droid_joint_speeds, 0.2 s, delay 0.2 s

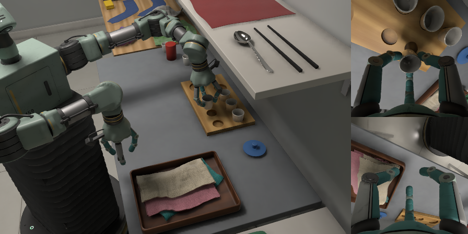R joints 105 4 -94 89 -109 105 90, 461 60 114, 0 0 -100, -76 64 0, 50, tips 0 -33 147, 29 16 146, -29 17 146. L joints 108 69 -104 95 -125 104 18, 495 483 86, 15 8 -99, 88 44 17, 38, tips 0 28 146, 23 -13 146, -23 -13 147. Torso joints 242. Base. Camera 1114 -369 899, -52 55 -65, 76 64 -6

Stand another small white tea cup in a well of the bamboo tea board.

[0.00, 0.00, 0.00, 0.00, 0.00, 0.00, 0.00, 0.64, 0.000, 0.000, 0.000, 0.000, 0.000, 0.000, 0.000, 0.000, 0.000, -0.13, -0.22, 0.06, -0.31, 0.07, -0.13, -0.08, 0.84, 0.000, 0.000, 0.000, 0.000, 0.000, 0.000, 0.000, 0.000, 0.000, 0.000, 0.000, 0.000, 0.00]
